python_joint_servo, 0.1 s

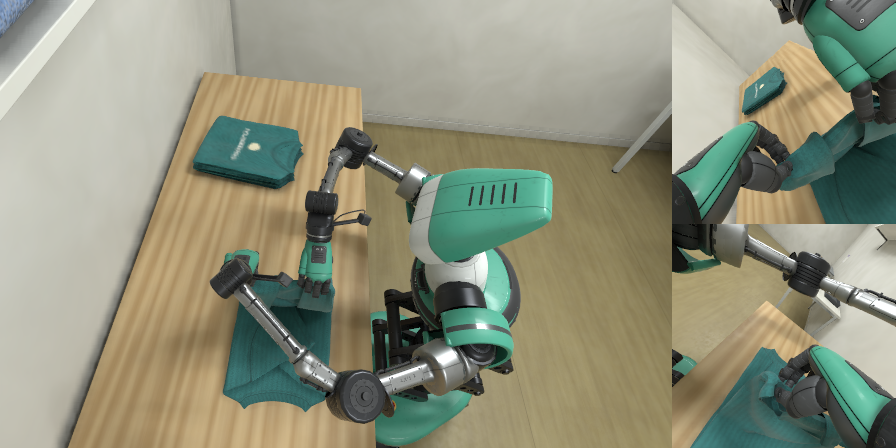R joints 115 31 -76 106 113 -70 -11, 413 60 222, -1 0 -100, 1 100 0, 2, tips 16 42 122, 22 59 126, 3 58 125, -13 52 122, -28 53 109. L joints 111 29 -72 69 115 -86 -45, 584 60 224, 0 -1 -100, 0 100 -1, 0, tips 17 -45 121, 19 -60 126, 5 -58 126, -13 -53 122, -28 -54 109. Torso joints 153. Base. Camera 473 574 1134, -8 -61 -79, -99 -1 11
right.servo_j([2.015, 0.533, -1.323, 1.847, 1.967, -1.222, -0.191])
right.gripper.move(0.002)
right.move_thumb(0.016, 0.042, 0.122)
right.move_index(0.022, 0.059, 0.126)
right.move_middle(0.003, 0.058, 0.125)
right.move_ring(-0.013, 0.052, 0.122)
right.move_little(-0.028, 0.053, 0.109)
left.servo_j([1.933, 0.514, -1.261, 1.207, 2.015, -1.497, -0.792])
left.gripper.move(0.000)
left.move_thumb(0.017, -0.045, 0.121)
left.move_index(0.019, -0.060, 0.126)
left.move_middle(0.005, -0.058, 0.126)
left.move_ring(-0.013, -0.053, 0.122)
left.move_little(-0.028, -0.054, 0.109)
torso.move(0.153)
base.move(0.000, 0.000, 0.000)

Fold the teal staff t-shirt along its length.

right.servo_j([2.004, 0.475, -1.346, 1.821, 1.926, -1.193, -0.171])
right.gripper.move(0.000)
right.move_thumb(0.018, 0.064, 0.112)
right.move_index(0.020, 0.042, 0.119)
right.move_middle(0.004, 0.050, 0.122)
right.move_ring(-0.012, 0.052, 0.122)
left.servo_j([1.906, 0.558, -1.253, 1.223, 2.011, -1.505, -0.825])
left.move_thumb(0.018, -0.062, 0.113)
left.move_index(0.020, -0.043, 0.119)
left.move_middle(0.005, -0.050, 0.122)
left.move_little(-0.027, -0.054, 0.109)
